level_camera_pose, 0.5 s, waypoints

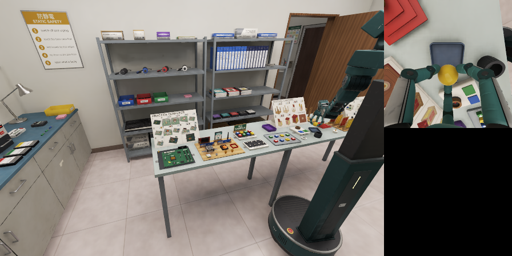R 1233 728 1450, 0 100 0, -67 0 -74, 39, tips 0 -27 153, 24 14 152, -25 14 152. Base. Camera 810, -1 46 89, 100 2 0
R808682612500600500433500426039t500500500i500500500m500500500 B500500500

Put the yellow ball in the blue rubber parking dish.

R812682612500600500433500426024t500512496i487492495m515491494
